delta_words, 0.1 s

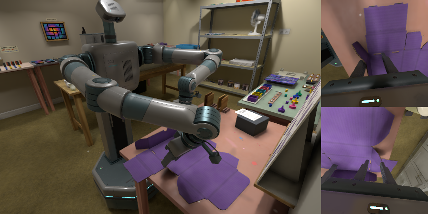R 23 458 460, -35 86 37, -79 -7 -61, 45. L 99 509 704, -6 99 -9, 65 -3 -76, 54. Base. Camera 524, -1 45 89, 100 3 0

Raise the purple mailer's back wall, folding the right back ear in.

R right 8 down 20 away 9 tipaway 2 tipright 3 close 10 L left 1 down 20 tipaway 1 tipleft 2 open 1
